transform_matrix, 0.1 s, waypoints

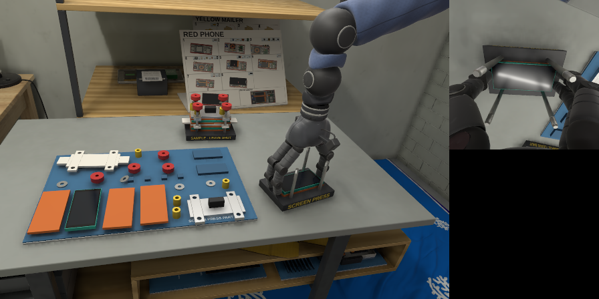R 571 -281 43, 0 0 -100, 19 98 0, 123, tips 0 -75 176, 15 71 178, -15 71 178. Base. Camera 170 296 522, 66 -54 -52, -60 -80 7
matrix: -0.982 0.187 0.004 0.571 0.187 0.982 0.000 -0.281 -0.004 0.001 -1.000 0.043; gripper: 0.123; thumb: 0.000 -0.075 0.176; index: 0.015 0.071 0.178; middle: -0.015 0.071 0.178
base: 0.000 0.000 0.000

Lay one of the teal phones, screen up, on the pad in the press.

matrix: -0.980 0.197 0.007 0.570 0.197 0.980 -0.006 -0.281 -0.008 -0.004 -1.000 0.044; gripper: 0.126; thumb: 0.000 -0.077 0.176; index: 0.015 0.073 0.178; middle: -0.015 0.073 0.178
